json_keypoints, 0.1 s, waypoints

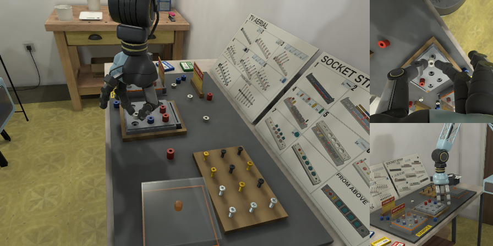R 423 318 96, -3 3 -100, -76 64 5, 14, tips 0 -20 176, 30 95 176, 0 18 178, -30 94 176. Camera 434 -233 483, 19 77 -61, 98 -18 7
{"arm": {"points": [427.3, 313.7, 216.0, 436.5, 306.7, 95.4, 410.3, 328.7, 96.9], "thumb": [0.0, -19.9, 176.0], "index": [30.3, 95.2, 175.8], "middle": [0.0, 17.6, 178.1], "ring": [-30.3, 94.4, 176.5]}}

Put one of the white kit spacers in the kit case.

{"arm": {"points": [420.8, 315.0, 207.8, 424.3, 312.6, 87.4, 408.8, 325.6, 88.4], "thumb": [0.0, -14.4, 173.8], "index": [30.3, 95.5, 175.6], "middle": [0.0, 8.8, 174.3], "ring": [-30.3, 95.0, 176.1]}}
